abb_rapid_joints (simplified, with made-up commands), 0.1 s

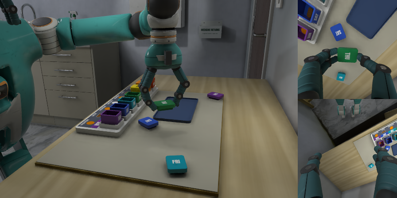R joints 153 54 -77 99 131 -101 -6, 370 -36 307, 0 0 -100, 0 100 0, 126, tips 0 -75 146, 12 74 147, -12 74 147. L joints 98 75 -54 93 -86 101 98, 545 295 94, 1 -1 -100, 56 83 0, 43, tips 0 30 145, 12 -30 146, -12 -30 146. Torso joints 385. Base. Camera 923 -162 310, -65 69 -33, 73 68 -3
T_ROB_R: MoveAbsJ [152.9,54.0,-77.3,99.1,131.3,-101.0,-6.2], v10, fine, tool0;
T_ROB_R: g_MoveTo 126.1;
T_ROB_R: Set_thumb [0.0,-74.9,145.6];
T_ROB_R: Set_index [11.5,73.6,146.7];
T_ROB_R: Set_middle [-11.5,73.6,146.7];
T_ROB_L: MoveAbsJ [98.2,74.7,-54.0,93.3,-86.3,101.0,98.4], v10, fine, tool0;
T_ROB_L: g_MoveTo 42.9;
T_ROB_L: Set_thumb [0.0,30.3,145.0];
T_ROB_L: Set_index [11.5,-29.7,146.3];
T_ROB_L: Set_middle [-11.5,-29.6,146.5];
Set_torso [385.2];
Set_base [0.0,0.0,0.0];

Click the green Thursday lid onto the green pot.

T_ROB_R: MoveAbsJ [152.9,53.9,-77.3,99.1,131.3,-101.1,-6.2], v10, fine, tool0;
T_ROB_L: MoveAbsJ [93.4,83.9,-51.1,105.3,-81.9,99.3,93.0], v500, fine, tool0;
T_ROB_L: g_MoveTo 28.3;
T_ROB_L: Set_thumb [0.0,7.1,137.7];
T_ROB_L: Set_index [11.5,-11.6,141.8];
T_ROB_L: Set_middle [-11.5,-9.9,140.7];
